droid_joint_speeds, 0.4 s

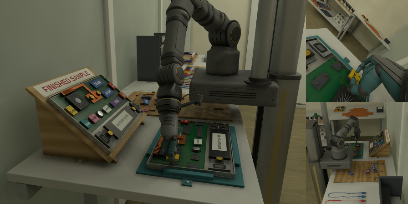R joints -52 56 25 89 -1 6 -28, 179 528 796, -6 -1 -100, -2 100 0, 11, tips 15 22 91, 15 54 92, 6 38 53. Torso joints 556. Base. Camera 91 1098 1124, 22 -93 -30, -97 -23 -1

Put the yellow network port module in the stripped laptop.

[0.00, 0.00, 0.00, 0.00, 0.00, 0.00, 0.00, 1.00, 0.000, 0.000, 0.000, 0.000, 0.000, 0.000, 0.000, 0.000, 0.000, 0.000, 0.000, 0.000, 0.000]
